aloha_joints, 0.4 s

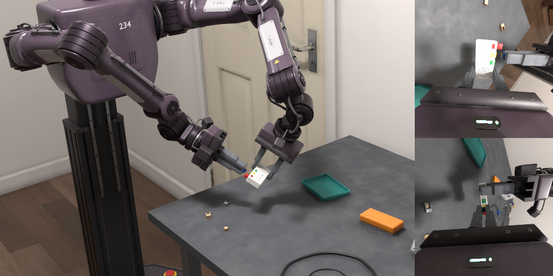R joints 103 -6 -134 106 -15 -54 -121, 477 151 127, 71 50 -50, 43 26 86, 8. L joints 101 26 -133 67 -69 52 -111, 497 209 108, -43 -26 -86, -73 -46 50, 38. Torso joints 732. Camera 1803 -746 906, -79 48 -40, 55 83 -8
[1.765, 0.448, -2.327, 1.170, -1.198, 0.911, -1.935, 0.34, 1.805, -0.097, -2.343, 1.844, -0.266, -0.936, -2.105, 0.07, 0.732]

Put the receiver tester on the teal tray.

[1.763, 0.448, -2.327, 1.169, -1.196, 0.910, -1.935, 0.26, 1.790, -0.087, -2.346, 1.836, -0.237, -0.937, -2.137, 0.00, 0.733]
